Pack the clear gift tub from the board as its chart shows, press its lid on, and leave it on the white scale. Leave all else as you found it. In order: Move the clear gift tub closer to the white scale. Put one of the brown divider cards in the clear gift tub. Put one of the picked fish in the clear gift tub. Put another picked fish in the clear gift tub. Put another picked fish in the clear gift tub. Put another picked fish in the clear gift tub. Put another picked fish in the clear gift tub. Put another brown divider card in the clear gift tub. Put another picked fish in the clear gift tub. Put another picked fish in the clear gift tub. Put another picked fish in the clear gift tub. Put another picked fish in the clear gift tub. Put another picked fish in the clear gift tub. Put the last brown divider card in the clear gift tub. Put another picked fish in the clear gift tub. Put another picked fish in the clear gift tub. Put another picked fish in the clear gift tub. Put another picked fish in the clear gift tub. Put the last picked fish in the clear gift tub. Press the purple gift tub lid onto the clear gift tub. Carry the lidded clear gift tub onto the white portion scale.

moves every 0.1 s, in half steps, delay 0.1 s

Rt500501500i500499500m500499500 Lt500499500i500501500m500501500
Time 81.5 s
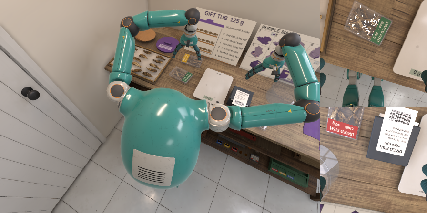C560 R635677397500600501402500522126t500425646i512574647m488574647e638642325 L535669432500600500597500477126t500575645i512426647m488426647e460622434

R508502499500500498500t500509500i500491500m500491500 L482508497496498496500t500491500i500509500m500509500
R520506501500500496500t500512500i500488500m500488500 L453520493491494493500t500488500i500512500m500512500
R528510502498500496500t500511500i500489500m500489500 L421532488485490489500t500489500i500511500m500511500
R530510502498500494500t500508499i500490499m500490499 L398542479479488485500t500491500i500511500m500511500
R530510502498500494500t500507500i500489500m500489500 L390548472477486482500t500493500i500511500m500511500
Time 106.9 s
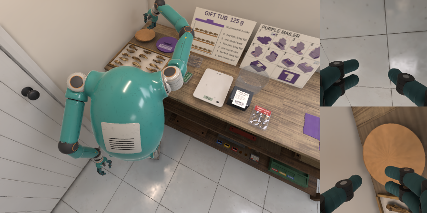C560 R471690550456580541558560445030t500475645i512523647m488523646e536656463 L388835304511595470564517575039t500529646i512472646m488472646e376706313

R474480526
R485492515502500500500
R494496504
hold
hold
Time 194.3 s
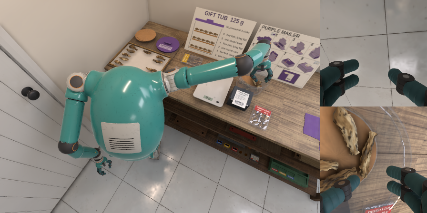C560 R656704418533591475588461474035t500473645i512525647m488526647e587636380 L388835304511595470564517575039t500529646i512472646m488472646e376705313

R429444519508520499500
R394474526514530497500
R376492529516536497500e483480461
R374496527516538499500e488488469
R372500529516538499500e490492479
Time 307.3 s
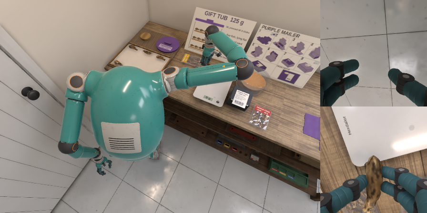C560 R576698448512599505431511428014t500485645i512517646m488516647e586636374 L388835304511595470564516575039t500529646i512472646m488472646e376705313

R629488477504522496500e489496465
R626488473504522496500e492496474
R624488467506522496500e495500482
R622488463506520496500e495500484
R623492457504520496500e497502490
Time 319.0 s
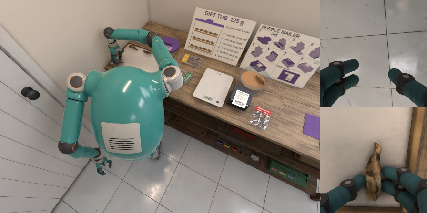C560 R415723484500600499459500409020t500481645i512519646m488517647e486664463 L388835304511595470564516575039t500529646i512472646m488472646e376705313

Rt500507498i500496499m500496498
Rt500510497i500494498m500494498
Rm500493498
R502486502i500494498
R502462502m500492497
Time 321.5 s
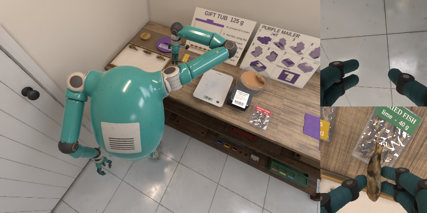C560 R524701457501600500494500400016t500483645i512517646m488515646e585647416 L388835304511595470564516575039t500529646i512472646m488472646e376705313

R622488469500488498500e509460367
R622488467500488500500
R624488467500488500500
R624490467500488498500
R622490467500488498500m500494498e483484427
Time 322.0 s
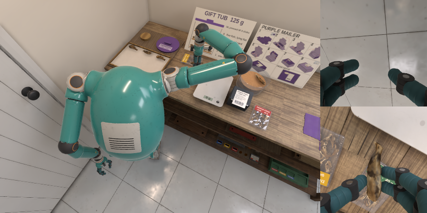C560 R554698449501600500503500400016t500483645i512517646m488515646e587636380 L388835304511595470564516575039t500529646i512472646m488472646e376705313

R622490465500486500500e484492441
R624490465500486500500e487496455
R622490465500488498500e490498469
R620490465500488498500e495500480
R622492465500488498500e497502490
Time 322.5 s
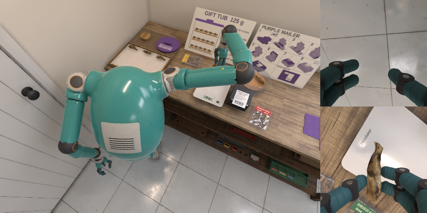C560 R587695440500600500515500401016t500483645i512517646m488516646e583634365 L388835304511595470564516575039t500529646i512472646m488472646e376706313

R622496461500488498500e502506498
R619500457500488498500
R615502452500486498500
R610502446498488498500
R595502451500490498500
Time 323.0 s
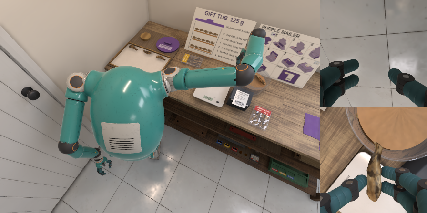C560 R623694428500600500527500404016t500483645i512517646m488516646e584635365 L388835304511595470564516575039t500529646i512472646m488472646e376705313

R568502467500492498500e509512515
R541502483500494498500
R516500493
hold
hold
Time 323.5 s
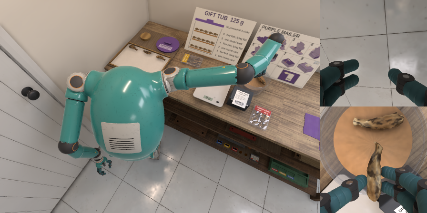C560 R639694420501600500533500406016t500483645i512517646m488516646e585637368 L388835304511595470564517575039t500529646i512472646m488472646e376706313

R500500502
R498512500
R494534498
R492546499
R492548497
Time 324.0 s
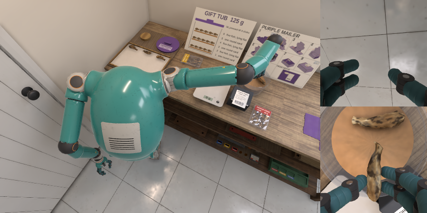C560 R639698420501600500533500406016t500483645i512517646m488516646e585637368 L388835304511595470564516575039t500529646i512472646m488472646e376705313

R494544496
R496536498
R498528500
R498524498e502508498
R498518498e502508496
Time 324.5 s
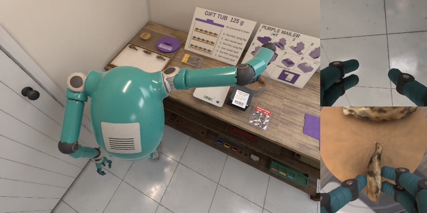C560 R637708420501600500533500406016t500483645i512517646m488516646e585638367 L388835304511595470564517575039t500529646i512472646m488472646e376705313

hold
hold
hold
hold
hold
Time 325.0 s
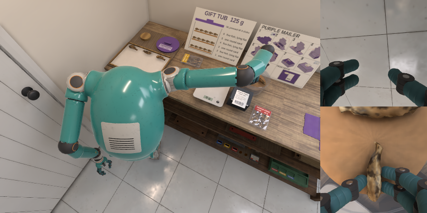C560 R637711420501600500533500406016t500483645i512517646m488516646e586639367 L388835304511595470564516575039t500529646i512472646m488472646e376705313

Rt500504498i500497499m500497499
Rt500499500i500499500m500499500
Rt500498500i500502500m500501500
Rt500497500i500503500m500503500
Rt500497500i500505500m500504500
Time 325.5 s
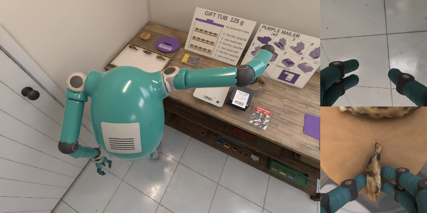C560 R637711420501600500533500406018t500481645i512518646m488516647e586639367 L388835304511595470564516575039t500529646i512472646m488472646e376706313

Rt500492500i500508500m500509500
Rt500491500i500506500
Rt500491500
Rt500494500
hold
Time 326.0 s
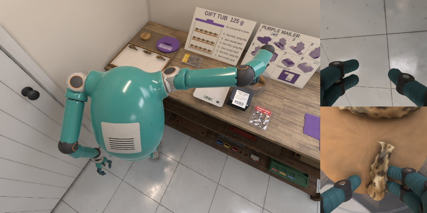C560 R637711420501600500533500406035t500473645i512525646m488525647e586639367 L388835304511595470564516575039t500529646i512472646m488472646e376705313

R500488500
R500466502t500499501
R498442504t500502501
R495422510500502500500
R470430526500506502500t500503500
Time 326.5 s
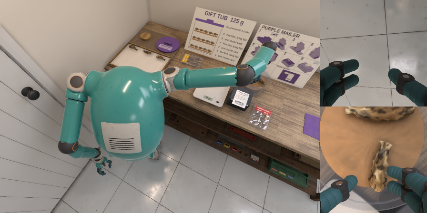C560 R637704420501600500533500406039t500469646i512526646m488526647e585637366 L388835304511595470564516575039t500529646i512472646m488472646e376705313

R425462545502512504500e495494490
R394488558502516504500e493496484
R384494560502516504500e495494492
R384498560502516506500e498492504
R384502562502516506500e503498514
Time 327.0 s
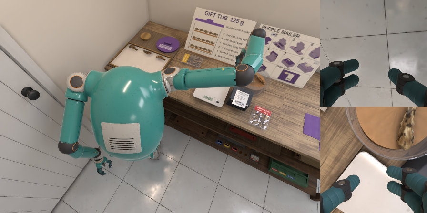C560 R617693432500600502522502403036t500472646i512526646m488526647e583635364 L388835304511595470564516575039t500529646i512472646m488472646e376705313

R382506563502516506500e508502524
R382508563502516506500e510504531
R384510562502516506500e513506543
R384512560502516506500e516512551
R384510560502516506500
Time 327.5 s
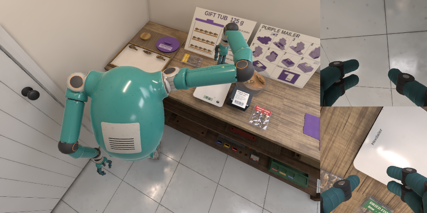C560 R585695448496600504508504400036t500472646i512526646m488526647e585635371 L388835304511595470564516575039t500529646i512472646m488472646e375706313

R386510560502516506500
R384512560500516506500
R384512560500516506500
R386512560502518506500
R386512560502518506500
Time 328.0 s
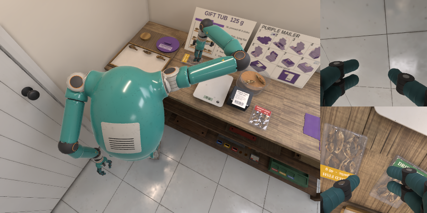C560 R553698464492600506493505400036t500472646i512526646m488526647e588641393 L388835304511595470564517575039t500529646i512472646m488472646e375706313

R386512560500516506500
R386512560500516506500e470530614
R384510560502516506500
R384510560502516506500
R384512560502516506500
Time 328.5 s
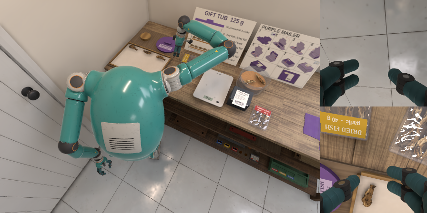C560 R522701480488599508477505403036t500472646i512526646m488526647e582650424 L388835304511595470564517575039t500529646i512472646m488472646e375705313

R384512560500516506500
R384512560500516506500
R386512560502516506500e416512580
R386512560502516506500
R386512560502516506500
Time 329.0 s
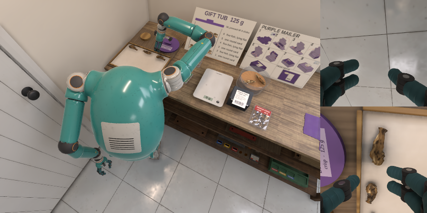C560 R490704496484598510463504407036t500472646i512526646m488526647e561656450 L388835304511595470564517575039t500529646i512472646m488472646e375705313

R384512560500516506500
R384510560500516506500
R386510560502514506500
R390510558502514506500
R407510551502514506500
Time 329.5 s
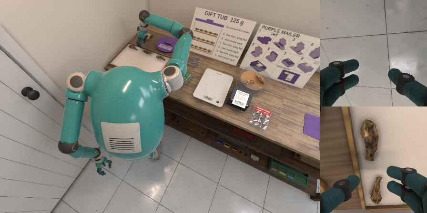C560 R458707512481597512450501414036t500472646i512526646m488526647e531659465 L388835304511595470564517575039t500529646i512472646m488472646e375706313

R430508537502510504500
R460504523
R485500511502502502500
hold
hold
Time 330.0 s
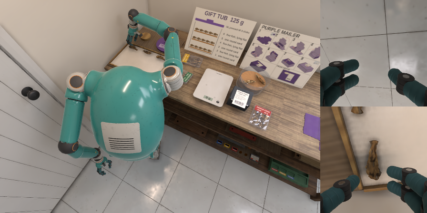C560 R442709521480597514443500418036t500472646i512526646m488526647e513660467 L388835304511595470564516575039t500529646i512472646m488472646e376705313

hold
R486520505500492502500t500497500i500504501m500503500
R477540510500486502500
R480548507500488500500m500503500
R488538505502494500500
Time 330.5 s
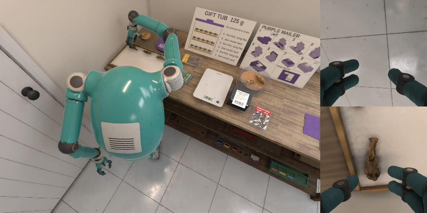C560 R439713522478597513447500415040t500470646i512528647m488528647e510663467 L388835304511595470564517575039t500529646i512472646m488472646e376705313

R496524500
R498510498500498500500
R498506496
R498510496
R498518498
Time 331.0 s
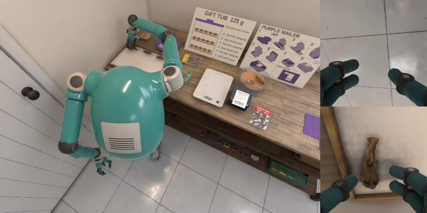C560 R438719522477597513450500413043t500469646i512529647m488529647e509666467 L388835304511595470564516575039t500529646i512472646m488472646e376705313

R500522498
hold
R502506500
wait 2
R500504500t500506500i500495500m500495500
hold
